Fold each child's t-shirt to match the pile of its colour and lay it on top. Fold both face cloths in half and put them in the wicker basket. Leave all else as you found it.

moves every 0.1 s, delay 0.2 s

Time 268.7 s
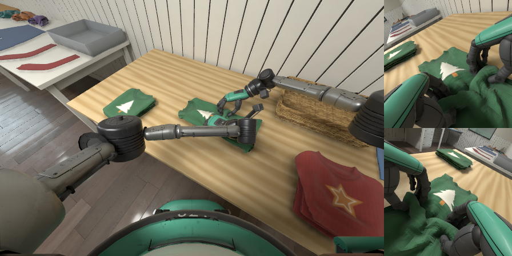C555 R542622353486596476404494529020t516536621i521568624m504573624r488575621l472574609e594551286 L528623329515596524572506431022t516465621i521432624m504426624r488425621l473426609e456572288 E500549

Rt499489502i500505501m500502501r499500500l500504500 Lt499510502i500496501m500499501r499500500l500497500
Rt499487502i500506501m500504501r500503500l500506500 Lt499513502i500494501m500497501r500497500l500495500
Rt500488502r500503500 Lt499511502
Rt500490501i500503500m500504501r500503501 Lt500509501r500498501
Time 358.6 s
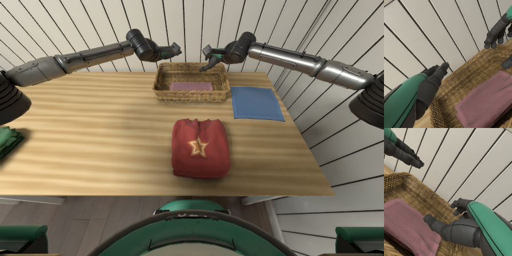C555 R521586388485596524483474595047t574572596i525632607m504635617r484626613l466603602e590541290 L475586387514596523484526405030t557397575i527356597m505347602r482356598l460377585e406539289 E500549

Rt492506497m500506494r499507493l498507493
R500501500t496502500m500505495 L500500500t499500500i500500501l500500501
R500504500498499499500m500503497 L500504500499501501500e502497502
R500508501497498499500 L500508501497502501500
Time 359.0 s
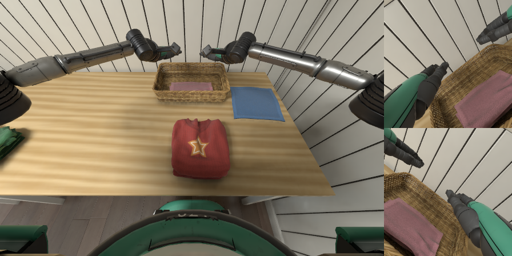C555 R521586388485596524483474595030t559603574i527643597m504651604r482644599l460622586e590541290 L475586388514596524484526405029t556396574i527357597m505347602r482356598l460377585e406539289 E500549

R501511502497498498500t501500500 L499511503496502501500i500500499
R501514502497498498500 L499513503496502502500i500499498l500500499
R501516502496498498500t499500500 L499516503497502502500
R501518502496499499500t497501500 L499518503497502502500i500499498l500500499
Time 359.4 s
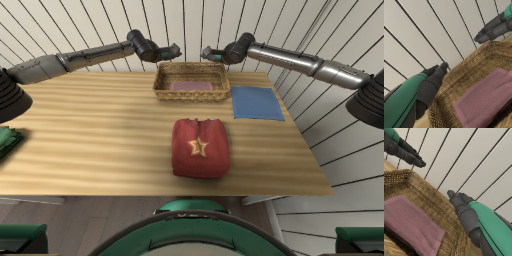C555 R521590388487597519480478596030t557604574i527643597m504653602r482645597l460622585e588542291 L474590388513597519481521404029t555396574i527357598m505347602r482356598l460377586e408539291 E500549

R501519502497499499500t496501500 L498519504497502502500
R501520502497498498500t499501500 L499519504497502501500
R501520503497498498500e490503504 L499521504496502501500
R501521503497498498500 L499521504496502502500
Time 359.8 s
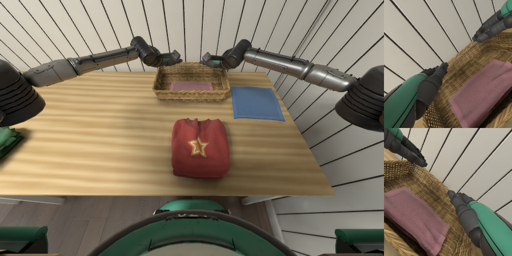C555 R521598389488598513477484596029t554604574i527643597m504653602r482645597l460622585e584545293 L474598390511598514478516404028t555396574i527359600m505347602r482356598l460377585e412542292 E500549

R501521502497498498500 L498521504497502502500
R502522502496498499500 L499522503497502502500
R501520502497498499500 L499520503497501502500
R501519502497498498500 L499519503497501501500
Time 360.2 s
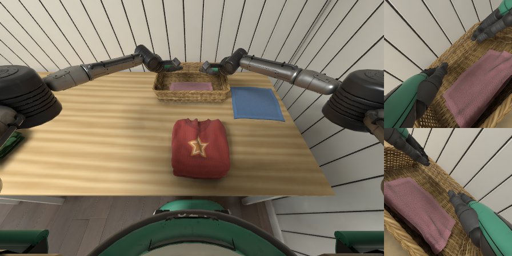C555 R522608390491599508474490596030t556604574i527643597m504653602r482645597l460622585e580548294 L473608391509599508474510404028t555396574i527359600m505347602r482356598l460377585e417546294 E500549

R501519501497498498500 L499518503497502501500
R500517502497498498500 L499517502497502502500
R500516501497499498500 L500515502497502502500
R500513501497499499500 L500514501497502502500
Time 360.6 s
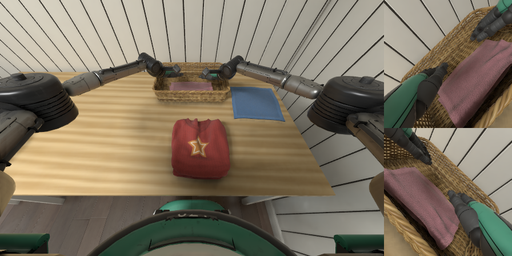C555 R523616391493600502470496595030t556604574i527643597m504653602r482645597l460622585e574552295 L473616392507600502472504404028t555396574i527359600m505347602r482356598l460377585e424550295 E500549

R501512500498499499500 L500512500498501501500
R501511499 L500510500
R499510499 L500510500
R500509500 L500510500
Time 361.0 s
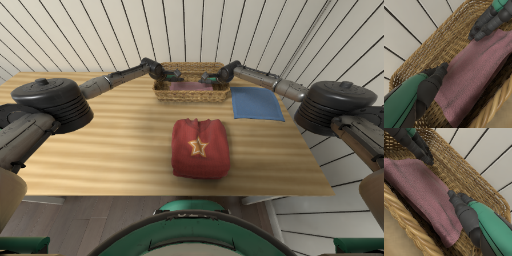C555 R523622391495600498469500595030t556604574i527643597m504653602r482645597l460622585e570554295 L473622393505600499469500405028t555396574i527359600m505347602r482356598l460377585e428553295 E500549

R500509500 L500509500
R500508500 L500508500
R500507500 L499506500
R500505500 L500505500
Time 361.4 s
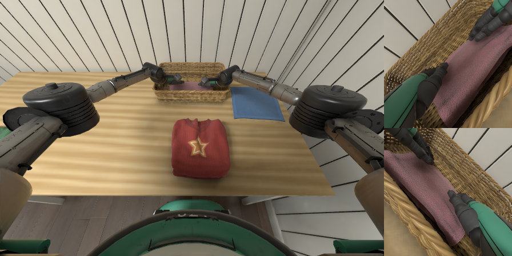C555 R523626391495600499469500595030t556604574i527643597m504654602r482645597l460622585e568556295 L473626393505600499470500405028t555396574i527359600m505347602r482356598l460377585e431555295 E500549

R500504499
Rm500498502r501499501
Rm500498503
hold
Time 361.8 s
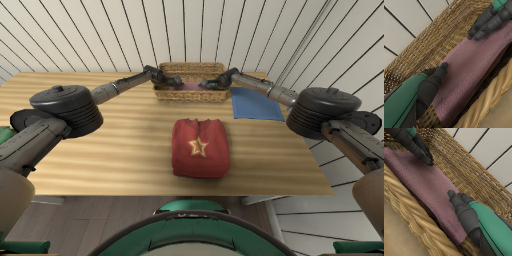C555 R523628391495600500469498595030t556604574i527644596m504655600r482646597l460622585e568557295 L472628393505600499470500405028t555396574i527359600m505347602r482356598l460377585e432556296 E500549

hold
Ri499499501m500497504
hold
R500501499m500496504r500498502 L500500500499500500500
R500500499497500499500 L500501500498500501500
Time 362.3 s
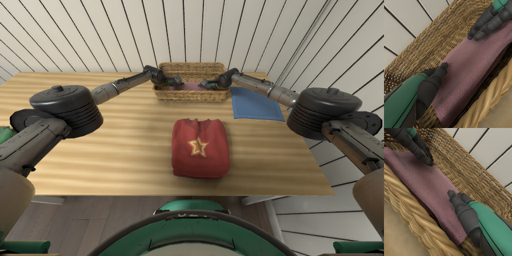C555 R523628392495600500469498595030t556604574i527643597m505655601r483645597l460622585e568557295 L473628393505600499470501405028t555396574i527359600m505347602r482356598l460377585e431556295 E500549

R500499499496500499500 L500502500498500501500
R501498499495500499500 L500502500498500501500
R501499498
R500499498497500499500 L500501499498500500500
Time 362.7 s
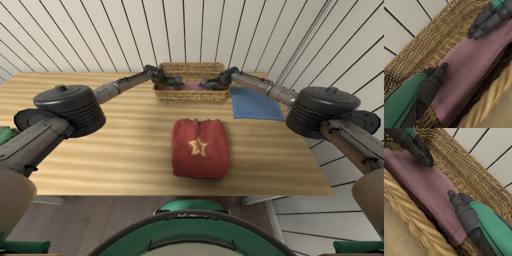C555 R523626391495600497469501595030t556604574i526643597m505654601r483644598l460622585e567556296 L473628393504600497470498405029t555396574i527359600m505346600r482355598l460377585e434556296 E500549

R500500497m499497504r500500501 L500501498497500501500m499502503
R500500497497500499500i501500500 L500501497
R501500496 L500501496
R501500495m500496504r500499501 L499502495497501500500i500497496m500504504
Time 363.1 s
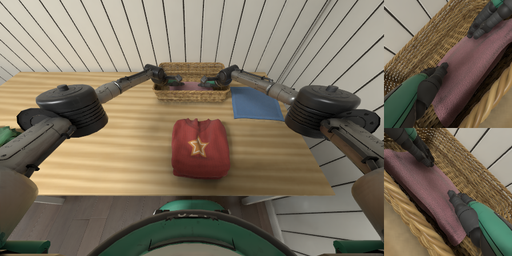C555 R523626391496600495469504595030t556604574i526643597m504654601r482645597l460622585e567556296 L473628392503600495470497405030t555396574i526358600m504344599r482355597l460377585e434556296 E500549

R501500494498499499500m500496504r500499500 L499501494i500497495m500504505e496495501
R501500494497499499500 L500501493497500501500i501496494m501505506e494495501
R500501494r500500499e503495501 L500501493i501497495e494497500
R500501493497500500500e504495500 L500501493i501498497m501506507
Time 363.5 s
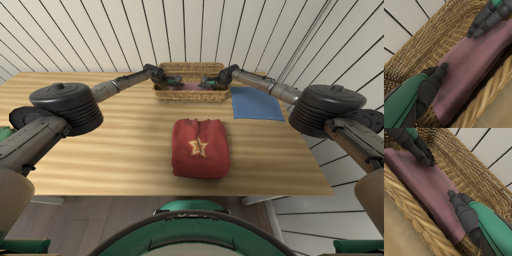C555 R523625389497600494468505595029t556604574i527643597m504653602r482644598l460622585e569555296 L472628390503600494469495405030t555396574i526357598m504344599r482355597l460377585e431554296 E500549

R501500494 L499501493497500501500i500499498
R501501494497500499500m501496504 L500501493m500506507
R500501494 L500501494497500501500m500507507
R500500495 L500501495i500498497m500507507
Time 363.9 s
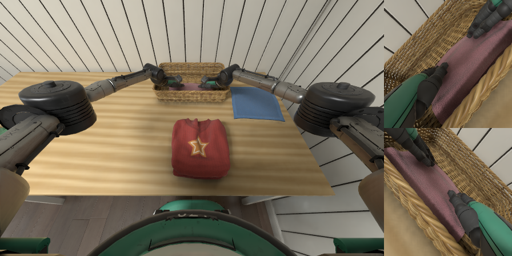C555 R523625386497600492468507595030t556604574i527643597m504654601r482645597l460622585e571554296 L473627388503600493470494405029t555396574i527358599m504345600r482355597l460377585e428553296 E500549

R500500496497500499500 L499501495497500501500
R501500497 L499501496
R500498497 L500499497497500501500
R501496498498500499500 L500497498
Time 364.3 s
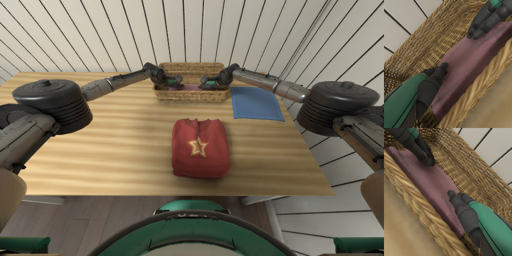C555 R523625385498600490468509594029t556604574i527643597m505653602r482645597l460622585e572553296 L473626387502600491469492405028t555396574i526359600m504347602r482355597l460377585e427553296 E500549

R501493499 L500493498497500500500m500505506
R500489500498500500500m500499502 L499489498
R500486500m499500500 L500485499498500501500m500502502
R500485500499500500500m500502498 L500483499m500498497
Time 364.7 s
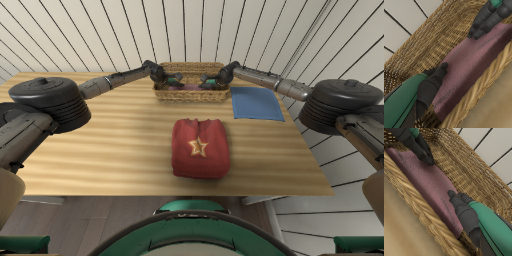C555 R523622384499599488468511594028t556604574i527643597m505650605r482645597l460622585e573552295 L472624386502599489470490405026t555396574i526359600m504351607r482355597l460377585e426551296 E500549

R500484499m500503497 L500482499m500495495
R499483499 L500481500
R500481500 L500480500m500498497
R500479500 L500478500
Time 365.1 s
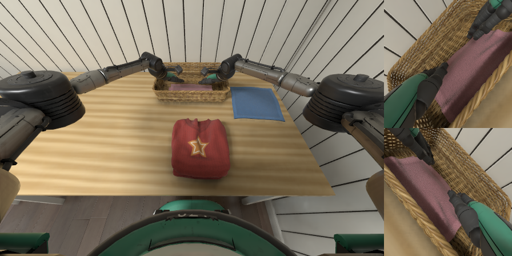C555 R523615384499599487468512594030t556604574i527643597m505654602r482645597l460622585e574549296 L472616386501599488470488405028t555396574i526359600m504347603r482355597l460377585e424548296 E500549

R500477500 L500476500
R500475500 L501474499
R500475500 L501474499
R500476500e502486501 L500475499e497486501
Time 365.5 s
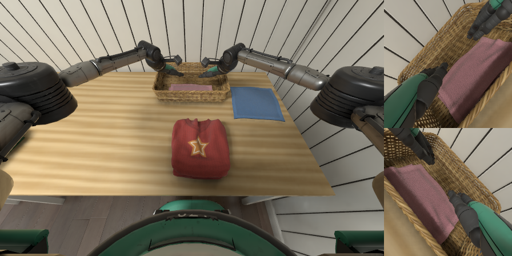C555 R523605384499599487468512594030t556604574i527643597m505654602r482645597l460622585e576545296 L473606386501599488470488405028t555396574i526359600m504347602r482355597l460377585e422543296 E500549

R500477500 L500476500e498486501
R500479500 L500478500
R501483500 L500482499
R500484500 L500483500
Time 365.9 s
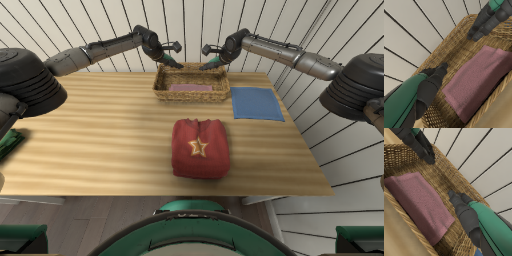C555 R523596384499599487469512594030t556604574i527643597m505654602r482645597l460622585e577540296 L473596386501599487470488405028t555396574i526359600m504347602r482355597l460377585e421538296 E500549

R500490500 L500490500
R500495500 L500496500
hold
hold
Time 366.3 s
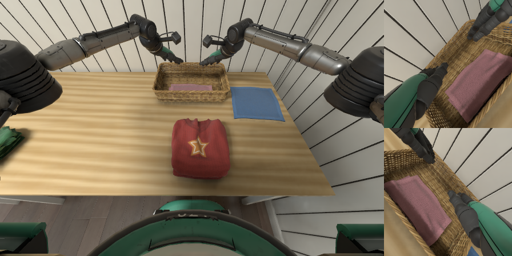C555 R523591384499599487469512594030t556604574i527643597m505654602r482645597l460622585e578538296 L473591386501599487470488405028t555396574i526359600m504347602r482355597l460377585e421536296 E500549

Li500499499
Lt504503502i500502502m500500501
Lt520521513i498511510m500507507r501503503l500500501
Lt520550532i496522518m500520516r502512511l502504505
Lt496578545i496529520m499532518r503519516l506510511
Lt452590538i497521513m499535515r504525517l509512512
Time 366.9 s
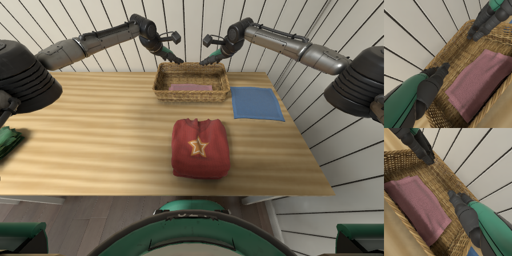C555 R523591384499599487469512594030t556604574i527643597m505654602r482645597l460622585e578538296 L473591386501599487470488405033t568407581i525366607m504351606r483357599l460377585e421536296 E500549

Lt442569519i498515507m500524509r503525513l509513511
Lt457539503m500514504l505507506
Lt482516497r501510503
Lt493506498m500503500l501503502
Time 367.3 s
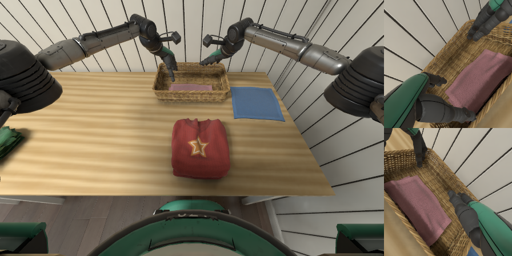C555 R523591384499599487469512594030t556604574i527643597m505654602r482645597l460622585e578538296 L473591386501599487470488405096t527503626i521393624m504389625r487387619l470391599e421536296 E500549

Rt504497502i499498503m500499501
Rt520478513i498490511m500494506r500498503
Rt520450532i496479519m499477517r502488512l502497504
Rt497423544i495471521m499462520r504478518l506492510
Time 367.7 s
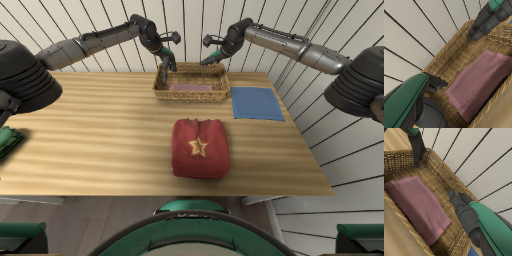C555 R523591384499599487469512594031t558602575i527642598m505653603r482645597l460622585e578538296 L473591386501599487470488405096t515512623i521396625m504393625r487393621l471395602e421536296 E500549

Rt452410538m500462515r504471518l510485514 Ll501501501
Rt442430519i498483508r503481511l509488511
Rt462464504i499491504m500490502r502484507l505494505 Ll501500500
Rt486483496r501491503l502495503
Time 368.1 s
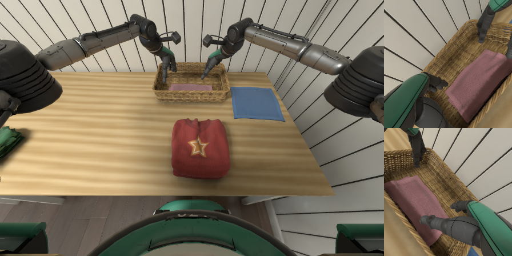C555 R523591384499599487469512594084t547514625i522613621m504612624r486618617l468612597e578538296 L473591386501599487470488405096t515512623i521396625m504394625r487393621l472396602e421536296 E500549

Rt492494498l501497502 Ll500499500
hold
R499501501500501501500t495502501i500497501m500497500r500497500l501499501 L500501501501499498500t500499500i501500500r500503501l499502501
R499504503501503502500 L500503503502496496500t500493502i500503501m500502500
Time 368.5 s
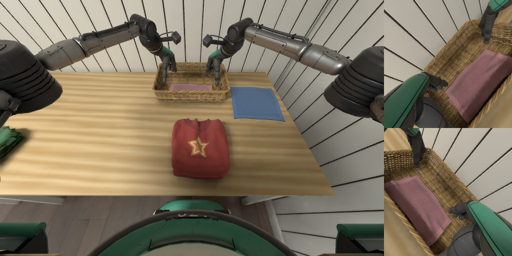C555 R523591384499599487469512594096t518489623i521606624m504607625r488607621l472603603e578538296 L473591386501599487470488405096t515512623i521396625m504394625r487393621l472396602e421536296 E500549

R499506506502505503500t499505501i500495501m500496500r500495500l500498501 L501506506503493495500t500498501i500501501r500503500l500501501
R499508509503506503500t500503501m500501500r500496500 L501509508504492494500t500496501i500502500m500505500r500504500l500501501
R498510510503506504500t500510502i500494501m500498500r500494500l500496502 L502510510504492494500t500495500i500502500m500505500r500504500
R497511511503505504500t500502500i500498500r500498500l500501499 L502510511504492494500i500501499m500505500r500505500l500503501
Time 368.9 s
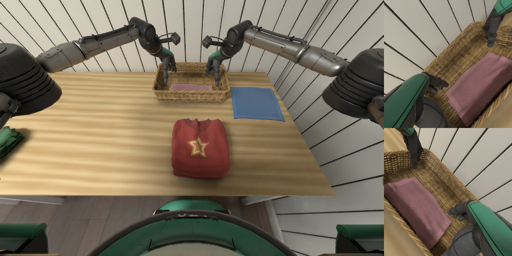C555 R523593386495599489473509596095t515493624i521601625m504603625r488602621l472601604e577540296 L473593388507599491476493403096t515509624i521399626m504395625r488397622l472397603e419538296 E500549

R498511513503505503500t500503500i500496500m500492500r500495500l500498501 L502512512504492494500i500503499m500505500r500505500l501503502
R497512513503506503500t500500499i500497500m500495500r500495500 L502513513504493494500i500502498m500505500r500505500l500503502
R497513513503506504500t500502500i500496500m500492500r500495500l500496502 L503513513504493494500t500495499i500495498m500505500r500505500l500504502
R498514513502506504500t500503500i500496500r500495500l500494503 L502514513504492495500t500494499i500489498m500505500r500505500l500507503
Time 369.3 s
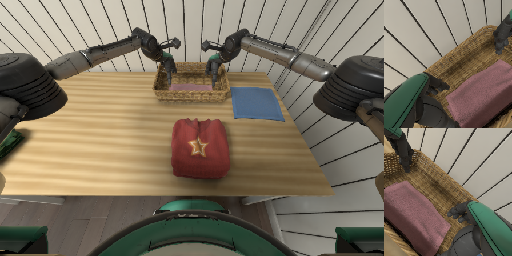C555 R521598392489599494481504598086t515497625i521596626m504599625r488597621l472599605e573543297 L474598393517598498487500401083t515502626i521406627m504402625r488403622l472401605e421542296 E500549

R498514512502506503500t500508500m500495500r500495500l500494503 L503514513504492495500t500495500m500505500r500505500
R497513512503506503500i500497500m500495500r500495500l501494502 L502515512504492494500t500495500m500505500r500505500l500504501
R498514511503506504500t500509500i500492500m500495500r500495500l501496501 L502514511504492494500t500496500m500505500r500505500l500505501
R498514509503505504500t500502500i500496500m500495500r500495500l500495501 L501514509504492495500t500496500m500505500r500505500l500503500
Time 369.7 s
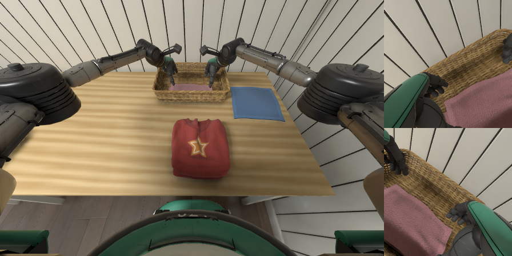C555 R520604397483599499490499599074t515503625i521592626m504592625r488590621l472593608e567547298 L476604399525597506499506400080t515497625i521396625m504408625r488409622l473410609e426547296 E500549

R498513507503505503500t500502500i500493500m500495500r500495500l500494500 L501513508504492495500t500496500m500505500r500505500l499500499
R499512506503506503500t500501500i500496500m500495500r500495500l500494500 L500513506504492494500t500496500m500505500r500505500e504506500
R500512504502505503500t500507500m500495500r500495500l500495500 L500512505504494495500m500505500r500505500l499502498
R501513502i500496500m500495500r500496500 L500513503t500496500m500505500r500505500
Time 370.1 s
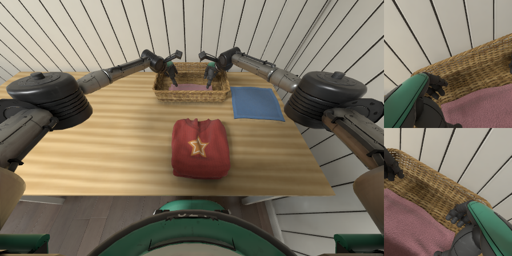C555 R519610402478597504498495600062t515508625i521585626m504585625r488584621l473585609e563551298 L477610404532594515512511401072t515492625i521396625m504415625r488416622l473417611e429551296 E500549

R500512502t500508500i500496500m500495500r500495500l500496500 L500513502t500496500m500505500r500505500l500492498
R499512502t500503500i500496500m500495500 L500512502m500505500r500504500
R500512501t500503500i500495500m500495500r499496500l500496500 L500511502t500497500m500505500r500504500l500493499
R500510500t500503499i500498499m500499499 L500510502t500497500m500504500
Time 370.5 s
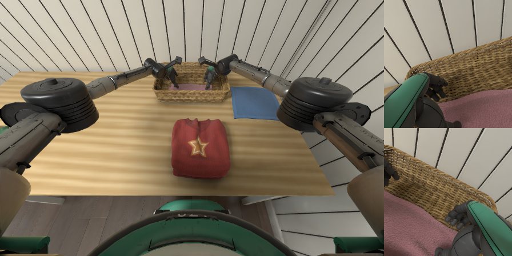C555 R519615403476597506501494600049t515516625i521580626m504579626r488578621l473580609e559554297 L477616405535592518516513402064t515487625i521396625m504421625r488422622l472412609e432554296 E500549

R501508500t501513498i500493499m500497499r500497500l500498500 L500508502t500497500m500503500r500503500
R500508500t500502500i500497500m500498500 L500508501t500497500
R500507500t500504499r500496500l500496500 L500507501t500497500m500502500
R500506500t500511498i500494499m500496500r500495500l500494500 L499505501t500497500m500501500
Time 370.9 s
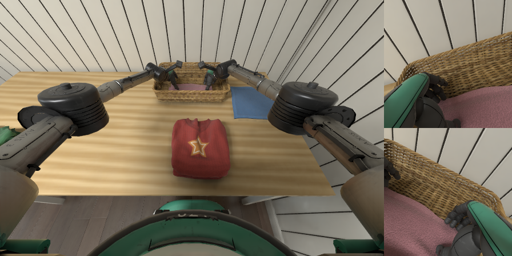C555 R519619403476597506501494600037t516523624i521574625m504575625r487575621l472577609e555556297 L477620406535592518516513402059t515484625i521396625m504426625r488425622l473411609e437556296 E500549

Rt501516496i500491498m500495499r500495500 L500505501
R500506500t500510498i500494499r500496500l500497500 Lt499497500
Rt499501500m500497500r500496500l500497500 Lt499500500i500502501r500497500
Rt499496502i500501501r500495500l500496500 Lt499487498i500511503m500504499r500492500l500499500
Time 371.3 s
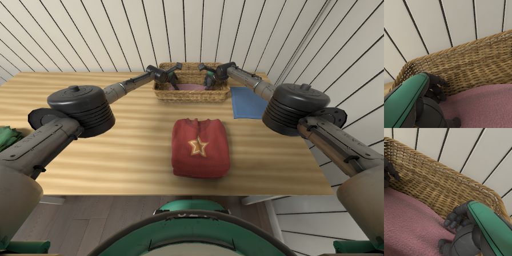C555 R519620404476597507501493600020t517534622i520566624m504571624r488570621l472571609e553556298 L477621407535592518516514402056t516482625i521396625m504427625r488426622l473411609e439557297 E500549

Rt499495502 Lt501474494i500518504m500508498
Rt499495502i500501501 Lt502467489i500521502m500510497r500496500l499500500
R500505499499500500500m500499500r500497500l500498500 Lt501475490i500517499m500509497r500502500l500501500
Rm500499501r500497501 Lt500487495i500512498m500508499r500505500
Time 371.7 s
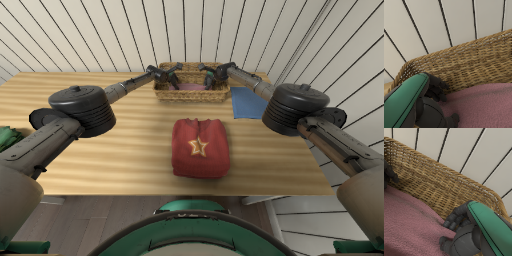C555 R519620404476597507501492600021t516533623i520567625m504569624r488567621l472567609e553556297 L477622406535592518516513402029t517465621i521410628m504432624r488419622l473411609e439557296 E500549

Rm500499501l500498500 Lt499497500m500506499r500506500l500501500
Rt499496501r500497500 Lt499498502i500506498m500511500r499510500l500501500
Rm500499500 Lt499503504i500501498m500509500r499512500
Lt499506505i500497499r500510500
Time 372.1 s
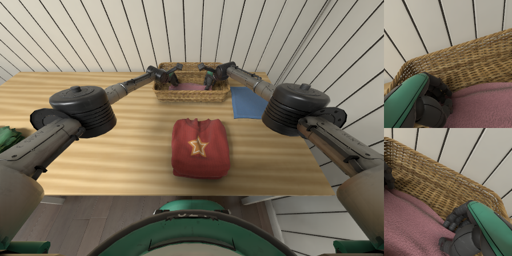C555 R519620404476597508501492600021t516532623i520567625m504568625r488565622l472565609e553556297 L477622407535592518516514402001t518449616i521425626m504439623r488424622l473412609e439557296 E500549

Lt499506504i500495500m500506499r500508500
Lt498507503i500495500
Lt498507503m500503500
Lt498506502i500497500
